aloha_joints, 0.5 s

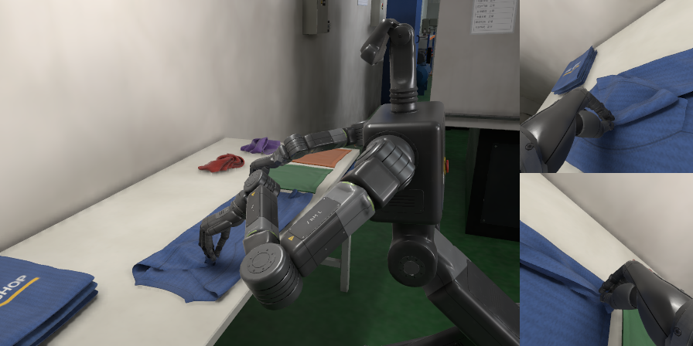R joints 61 57 -68 114 -156 63 -114, 549 -241 831, 26 0 -97, 97 -1 26, 0, tips 12 42 125, 21 53 126, 1 51 126, -12 47 122, -27 49 110. L joints 50 50 -56 129 19 -104 85, 454 250 838, 13 7 -99, -86 -48 -14, 0, tips 15 -39 125, 22 -50 126, 8 -50 126, -12 -47 122, -28 -49 109. Torso joints 229. Base. Camera -68 1110 1405, 38 -86 -33, -92 -40 -3
[0.866, 0.881, -0.975, 2.259, 0.332, -1.814, 1.479, 0.00, 0.015, -0.039, 0.125, 0.022, -0.050, 0.126, 0.008, -0.050, 0.126, -0.012, -0.047, 0.122, -0.028, -0.049, 0.109, 1.058, 0.989, -1.182, 1.993, -2.723, 1.101, -1.989, 0.00, 0.012, 0.042, 0.125, 0.021, 0.053, 0.126, 0.001, 0.051, 0.126, -0.012, 0.047, 0.122, -0.027, 0.049, 0.110, 0.229, 0.000, 0.000, 0.000]

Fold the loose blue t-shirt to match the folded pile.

[0.869, 0.875, -0.937, 2.242, 0.423, -1.827, 1.470, 0.00, 0.016, -0.035, 0.123, 0.021, -0.062, 0.126, 0.005, -0.061, 0.124, -0.012, -0.059, 0.122, -0.029, -0.062, 0.109, 1.101, 0.976, -1.185, 1.964, -2.590, 1.147, -2.056, 0.00, 0.016, 0.035, 0.124, 0.021, 0.061, 0.125, 0.003, 0.062, 0.126, -0.012, 0.059, 0.122, -0.028, 0.064, 0.110, 0.229, 0.000, 0.000, 0.000]
